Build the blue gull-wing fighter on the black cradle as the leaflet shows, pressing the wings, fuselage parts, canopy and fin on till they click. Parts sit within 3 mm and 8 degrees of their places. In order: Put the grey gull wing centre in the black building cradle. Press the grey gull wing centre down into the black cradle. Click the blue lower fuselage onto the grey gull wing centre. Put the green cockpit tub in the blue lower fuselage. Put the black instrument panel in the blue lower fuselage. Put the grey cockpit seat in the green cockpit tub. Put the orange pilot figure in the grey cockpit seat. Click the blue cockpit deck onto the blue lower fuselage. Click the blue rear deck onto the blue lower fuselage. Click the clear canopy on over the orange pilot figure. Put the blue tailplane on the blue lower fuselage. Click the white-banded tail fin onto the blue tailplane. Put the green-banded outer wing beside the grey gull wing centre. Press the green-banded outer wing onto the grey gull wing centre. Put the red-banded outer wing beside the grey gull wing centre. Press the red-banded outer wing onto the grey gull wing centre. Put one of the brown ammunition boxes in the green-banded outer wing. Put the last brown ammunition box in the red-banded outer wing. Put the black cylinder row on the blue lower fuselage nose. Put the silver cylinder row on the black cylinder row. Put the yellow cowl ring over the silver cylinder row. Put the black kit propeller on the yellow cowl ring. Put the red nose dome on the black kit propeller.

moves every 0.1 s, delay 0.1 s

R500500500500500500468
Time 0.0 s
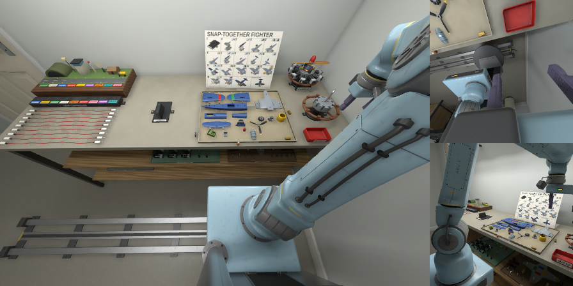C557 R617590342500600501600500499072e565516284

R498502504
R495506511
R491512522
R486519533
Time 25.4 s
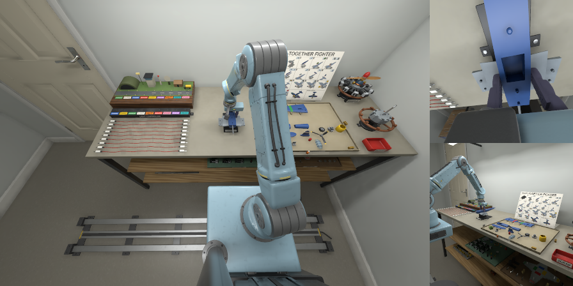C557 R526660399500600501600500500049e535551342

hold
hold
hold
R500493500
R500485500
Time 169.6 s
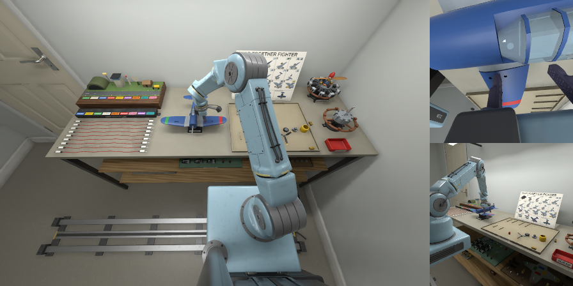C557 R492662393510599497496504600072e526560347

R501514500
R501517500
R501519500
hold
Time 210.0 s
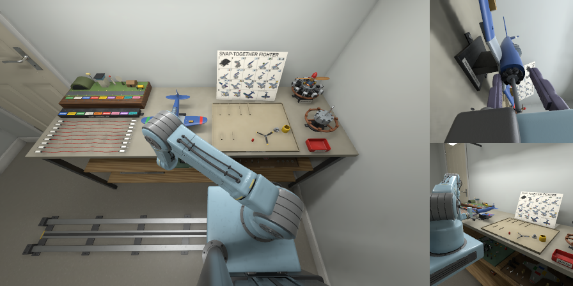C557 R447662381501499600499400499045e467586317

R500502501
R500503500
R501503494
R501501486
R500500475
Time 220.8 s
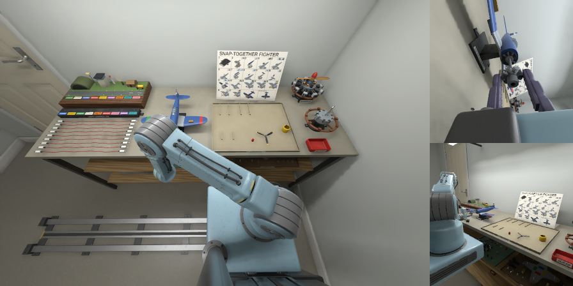C557 R447662367502499600499400499034e465584311

R500500506500500500500
hold
hold
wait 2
R500500506
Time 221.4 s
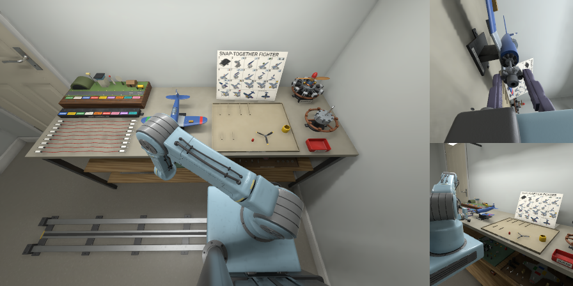C557 R447662368502499600499400499034e465584312

R500500513
R500500518
R500500518e507503514
R500501516e507503513
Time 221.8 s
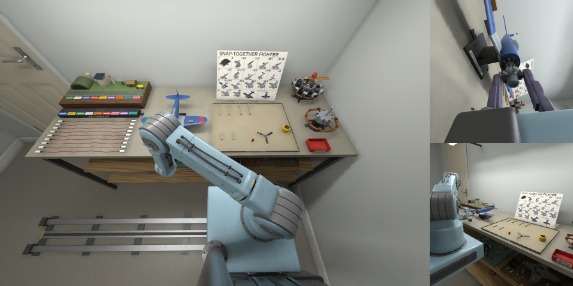C557 R447662374502499600499400499034e468585317

R500501512
R500501506
hold
hold
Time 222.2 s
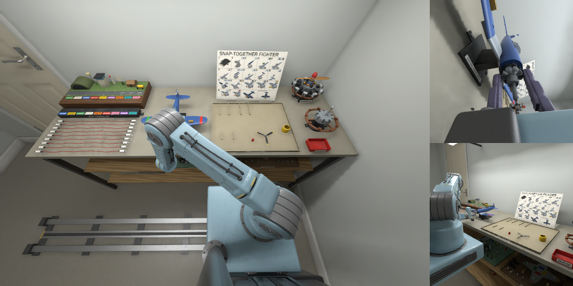C557 R447662378502499600499400499034e469585319

R500501501500500500510
hold
hold
hold
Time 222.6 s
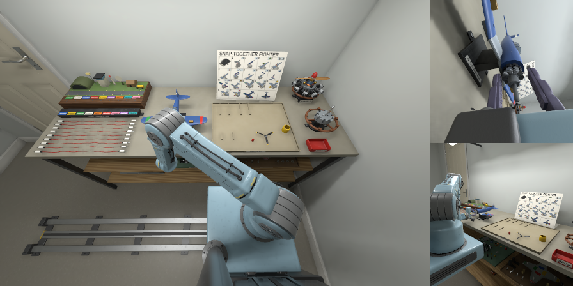C557 R447662378502499600499400499044e469585319

hold
hold
R500502499
R500503498
R500502493
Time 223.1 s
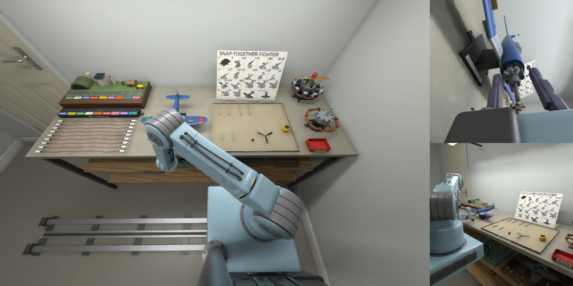C557 R447663378502499600499400499044e469586319

R500500486
R500499477
R502500469499500501500
R508500463496500504500e494489482
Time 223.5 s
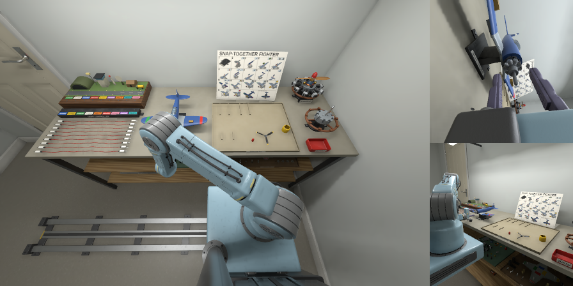C557 R448663366502501600500400501044e465584312

R516500464492500507505e500482488
R529499485489499510500e513476506
R541499507487500512500e526473524
R548499519485501512500e536472535
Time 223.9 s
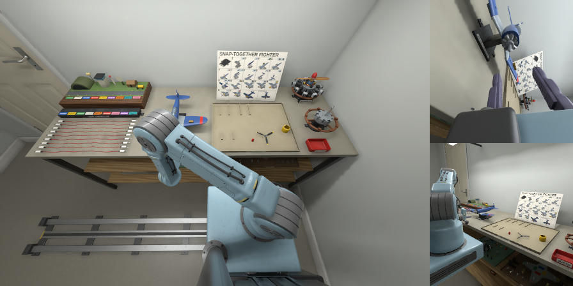C557 R459663361500515599514402515049e470575314

R547498519485501512500e541473536
R548498520485501512500e546474536
R548498520485501512500e551475534
R547498518485502511500e554476530
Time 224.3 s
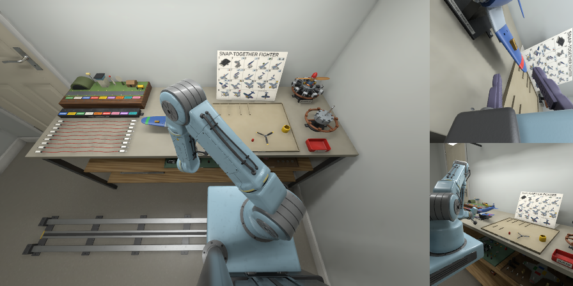C557 R480662369496536593532412535049e490564329

R548499517486503511500e557478527
R550500516485504511500e561478523
R551500515485505510500e563478518
R550500513485505509500
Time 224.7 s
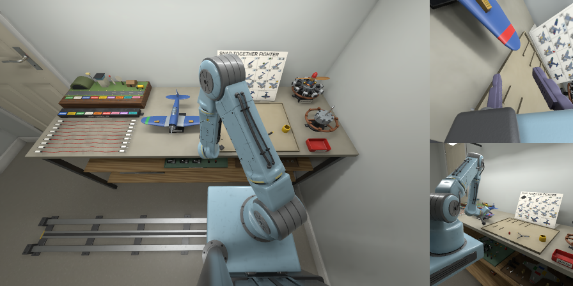C557 R502662376494554584548428550049e516554339

R551500512485505509500
R553501511484506509500
R553501510484507508500
R553501510485507507500
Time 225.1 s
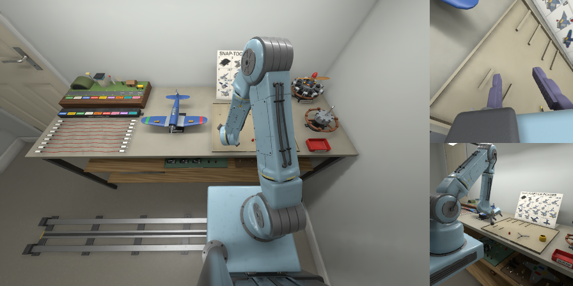C557 R525663380493571570562448559049e542546339

R553501510485507506500
R553502509484508506500
R553502508484509505500
R553501507484509504500
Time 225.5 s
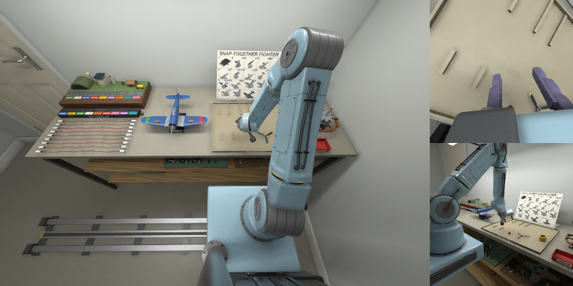C557 R548664383493585552573468561049e562543335

R554501506484510503500
R555501503485511502500
R554501501485510502500
R555501500484510501500
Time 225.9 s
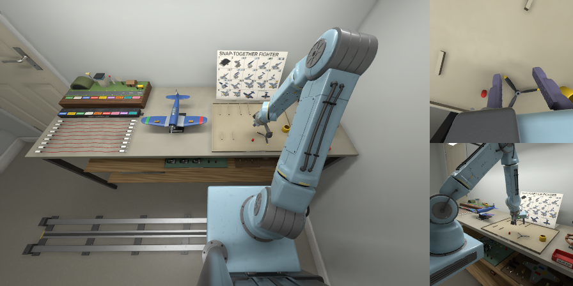C557 R575664385496595530584487553049e575543332

R555502499484511500500
R554502499485512499500e505510509
R554502498485512499500e504512511
R550502498487510498500
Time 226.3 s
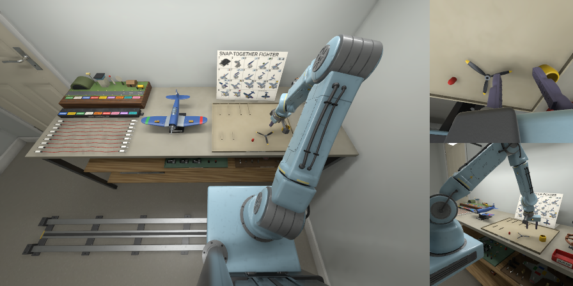C557 R598665384499600509592497539049e579547335

R545503498489508498500
R533505499493505499500
R520507500
R509506500
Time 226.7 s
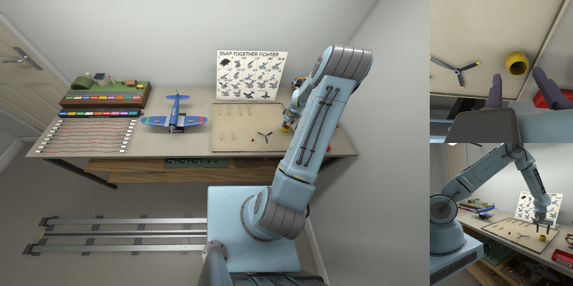C557 R610667383500600500594500534049e584553338

R502503500
hold
hold
hold
hold
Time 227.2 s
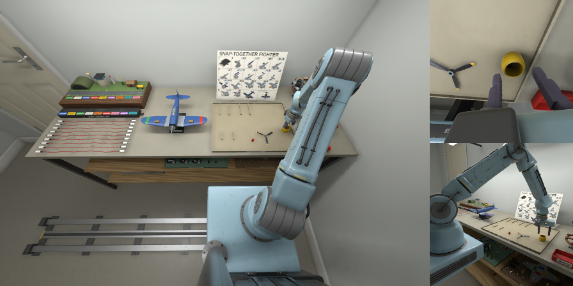C557 R611667383501600501594499534049e584554338

hold
R499500501
hold
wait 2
R500506499
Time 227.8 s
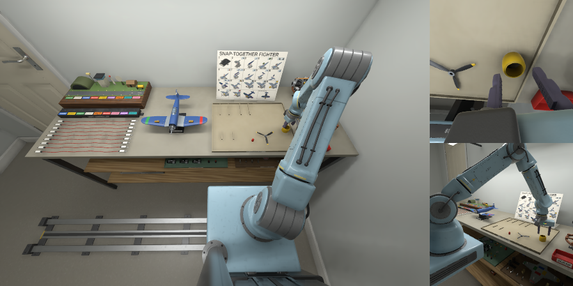C557 R610667383501600501594499534049e584554338

R500512499
R501515500
R501514501
R500511500
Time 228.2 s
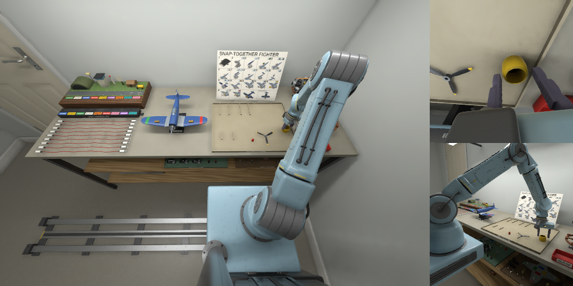C557 R611673383501600500594499534049e585557341

R500508500
hold
hold
R500500500500500500460
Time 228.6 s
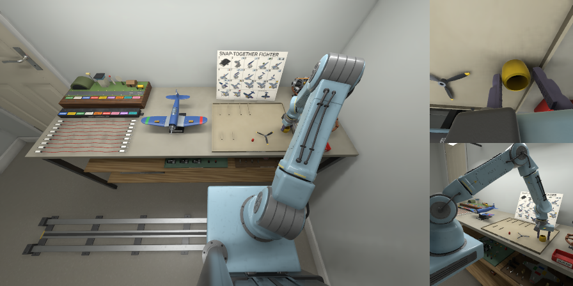C557 R611675383501600501594499534049e586559341

R500500500500500500460
R500500500500500500460
R500500500500500500460
R500500500500500500490
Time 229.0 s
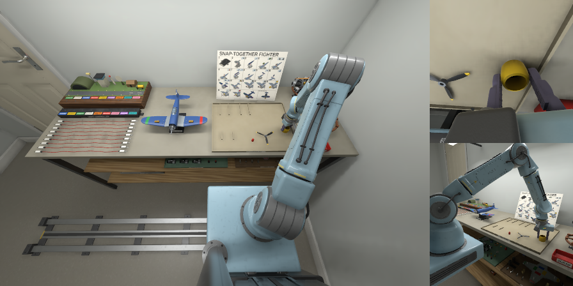C557 R611675383501600501594499534042e586559341

R500500500500500500490
R500500500500500500490
R500497500
R500492500
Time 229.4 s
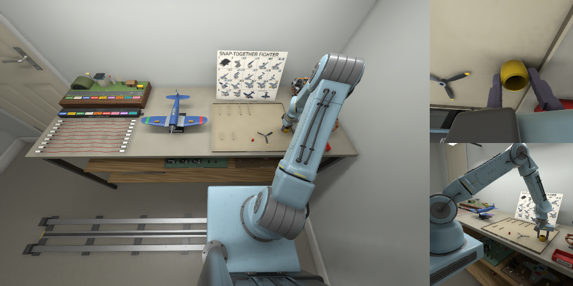C557 R611674383501600501594499534041e586559341

R500487499
R501484500
R501486500
R500490500
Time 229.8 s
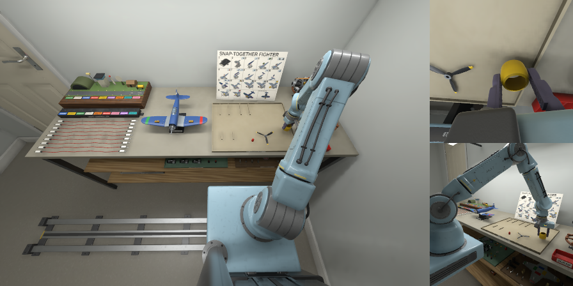C557 R611668383501600501594499534041e585555339

hold
hold
hold
hold
R491499502502498500500
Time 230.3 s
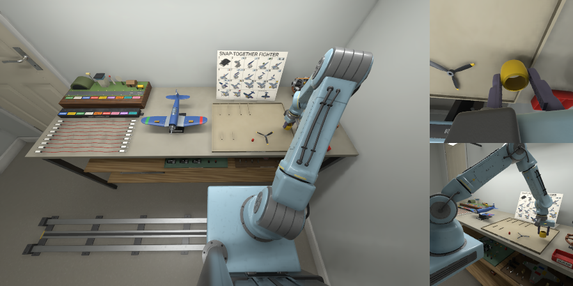C557 R611668383501600501594499534041e584554338

R480498505505496499500
R465496507509493499500
R453495508512490499500
R447495505514490499500
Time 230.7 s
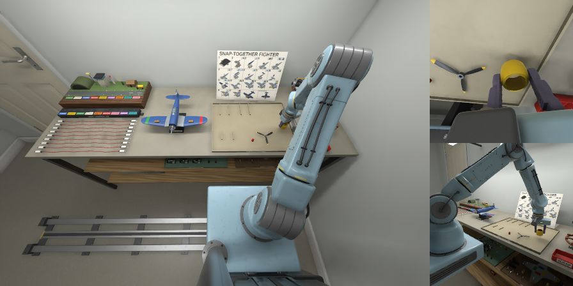C557 R600667385501599510591495541041e579549337

R444496502515489499500
R446497498514489498500
R446498495514490497500
R446498491514490497500
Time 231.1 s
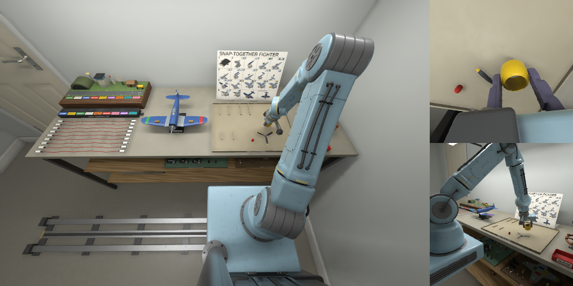C557 R576665386501595531583481553041e569544334

R446498488514490496500
R448499487514490495500e464497503
R448499487514490495500
R447499487514491495500
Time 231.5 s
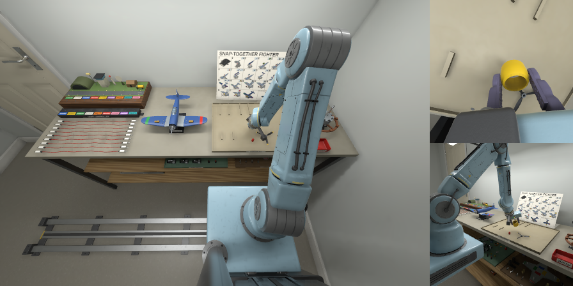C557 R553664381502586551572464559041e554542335

R447499487514491494500
R448499487514492493500
R449499487514492493500
R448499486514492493500e445516498
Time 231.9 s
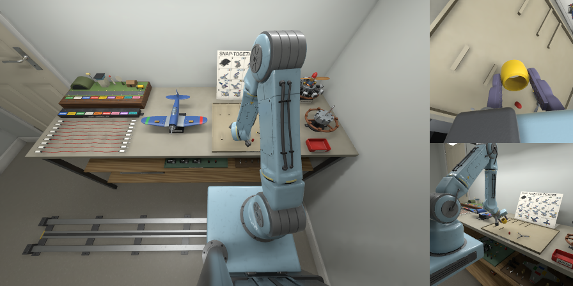C557 R530664376502574567560445558041e531546337

R446499486515492492500e442517494
R448498486514493492500
R448498486514494492500
R447498486515494491500
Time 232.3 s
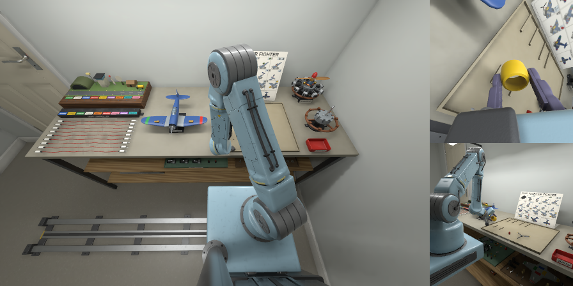C557 R504663370502556583544425549041e505553332

R447499486515495490500
R448498485514496490500e448520469
R448498485514496491500e454520468
R448498485514496490500e458522466
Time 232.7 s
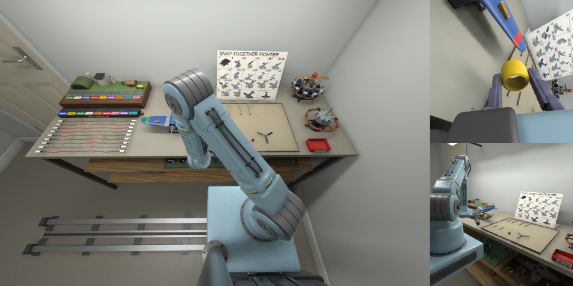C557 R481662364502536593529411534041e482562319

R448498485514496490500e462523465
R448498485514497490500e465524465
R448499486514498490500e468527466
R452504489515498489500e471532471
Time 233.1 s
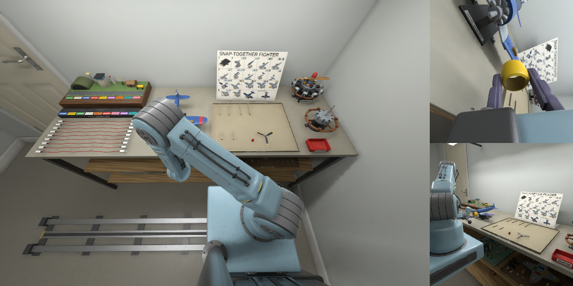C557 R461661359502519598514403518041e466572304

R459507496514499490500
R475507515511499492500
R491503533507499495500
R500501536503499497500
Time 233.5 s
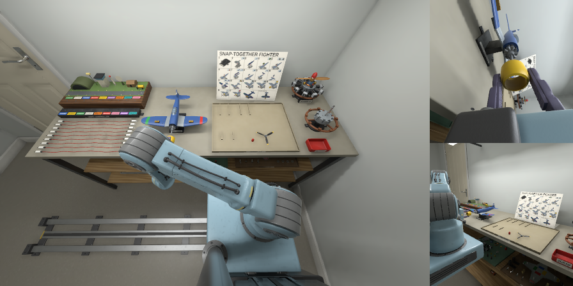C557 R446663361502500600500400500041e460585302

R501500525501500499500
R501500512
R501500506
hold
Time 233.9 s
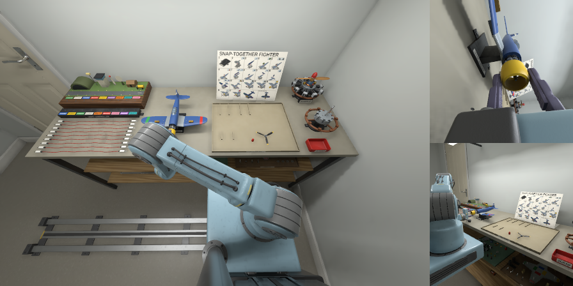C557 R447663371502499600498400499041e461586306

hold
hold
R500500505
R500499509e504500509
R501499509e505500510
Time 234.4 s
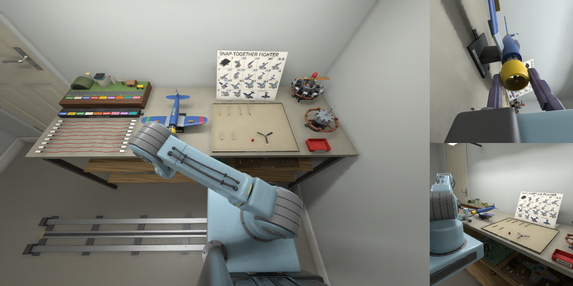C557 R447663372502499600498400499041e462586308

R500500507
hold
R500500502
hold
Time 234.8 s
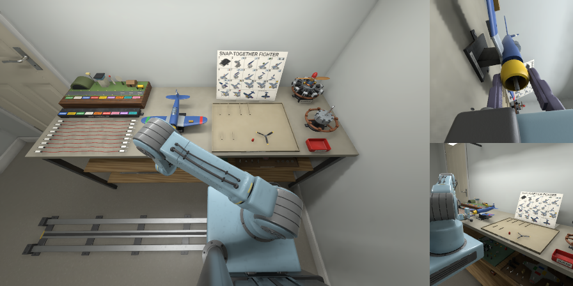C557 R447663375502499600498400499041e463586309

hold
R500500504
R500500508
R500501510
R500501507
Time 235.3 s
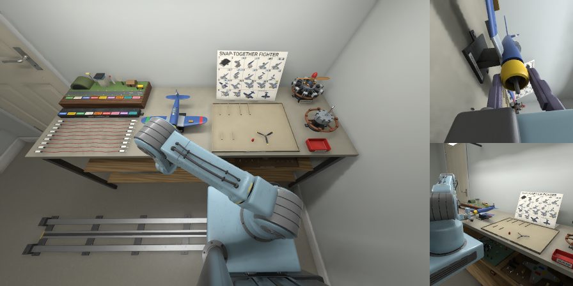C557 R447663377502499600498400499041e464586311

R500501504
hold
hold
R500501501500500501512
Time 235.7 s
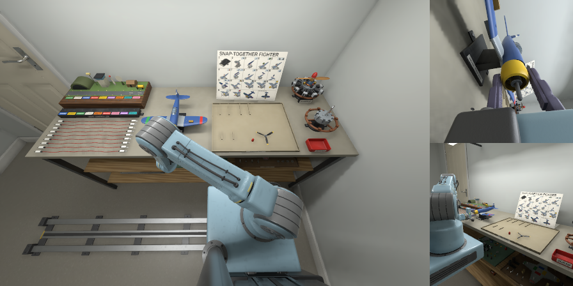C557 R447663378502498600499400498041e464587312

hold
hold
hold
hold
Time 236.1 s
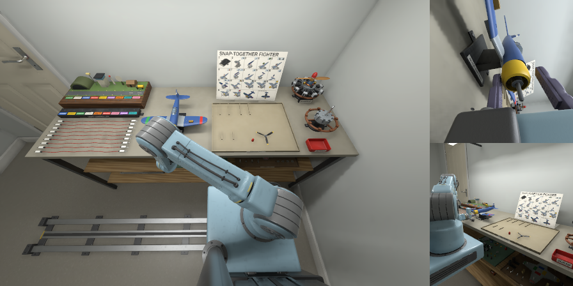C557 R447663378502498600499400498053e464587312

hold
R500502500
R500504499
R500503493
R500501485
R500500475
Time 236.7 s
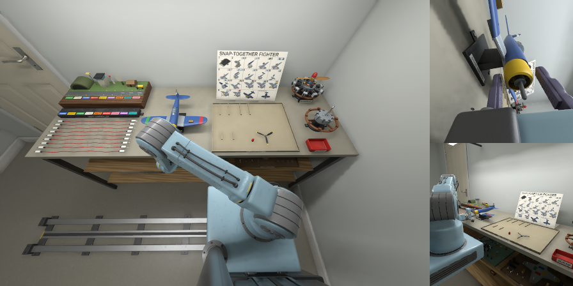C557 R447664375502498600499400498053e463587309

R502501467499500499500
R511501462494500497500
R522502465488500496467e506475494
R537503485484499495500e519470516
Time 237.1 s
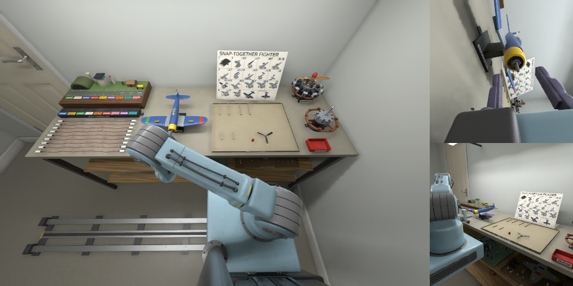C557 R450665362501505600497400505053e462581303

R548503507483499494500e529470533
R553503517482499494500e537470540
R554503517481499494500e543470542
R553503516482498495500e546473540
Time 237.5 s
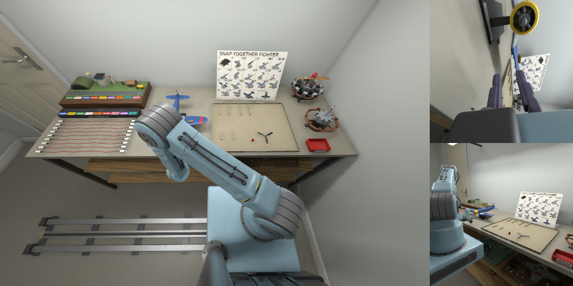C557 R473666364502533594487406533020e476569318

R554503517482498495500e551473538
R553503516482497495500e554475533
R554502516482496495500e558474529
R554502514482496495500e559476523
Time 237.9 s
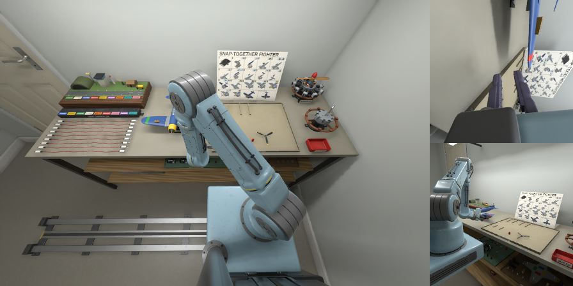C557 R494668370501555584480418554020e500558332

R553502512482496495500e559477518
R555502510482496496500e559479513
R556501508482496496500e557481507
R556501505482495496500e555483503
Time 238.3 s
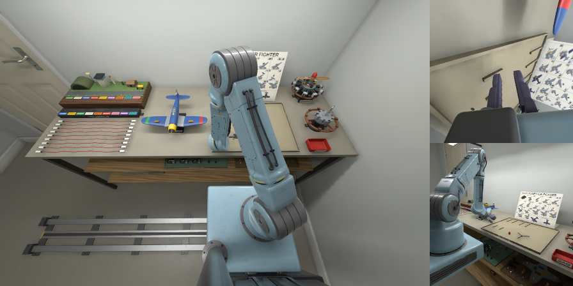C557 R521669374502577564471439574020e525549338

R555501503482495497500e552486500
R556501502482495497500e549489499
R557501500482495497500e547492498
R556501499482494498500
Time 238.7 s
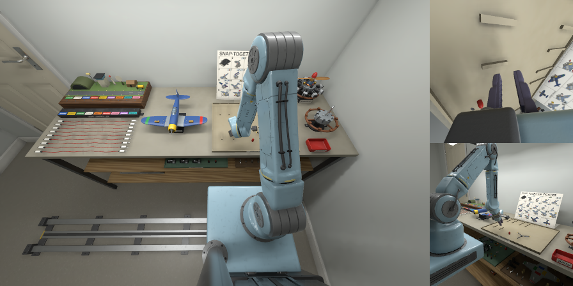C557 R542669375501590544464459584020e546544337

R557501498482494498500
R557501499482495498500
R555501499482495498500
R552502499482495499500
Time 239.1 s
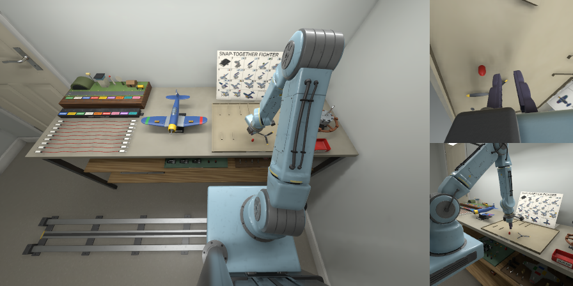C557 R567670374501598519456484588020e565544336

R546503498485495500500e529512504
R535505499491497500500e520511504
R523507499
R510506500
